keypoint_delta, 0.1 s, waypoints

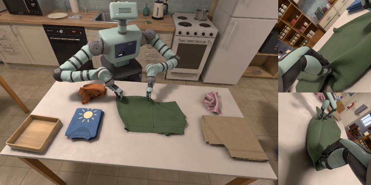R -127 737 705, 0 100 -4, 87 -2 -49, 0, tips 14 36 103, 18 48 105, 3 48 106. L 81 735 702, -1 98 -21, 7 21 98, 0, tips 13 -32 105, 18 -44 106, 3 -46 106. Base. Camera 1610, 2 70 72, 100 -2 0

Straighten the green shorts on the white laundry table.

R494508506499500508500501509t504528484i497477488m501489494 L494508506499500503499503512t505462478i497525486m501512493 B500500500
